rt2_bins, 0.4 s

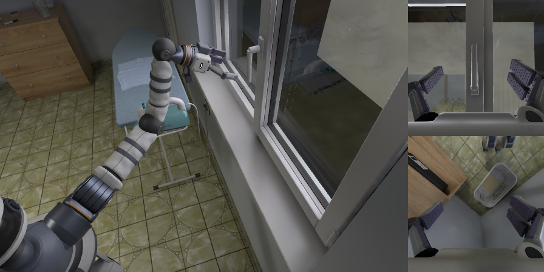R 345 -220 1127, 0 0 -100, 0 100 0, 120. L 256 739 1221, 62 62 -48, -71 71 0, 120. Camera 576 71 1688, -39 56 -73, 87 48 -9

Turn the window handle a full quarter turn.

0 128 128 128 128 128 128 0 134 133 125 128 128 129 77
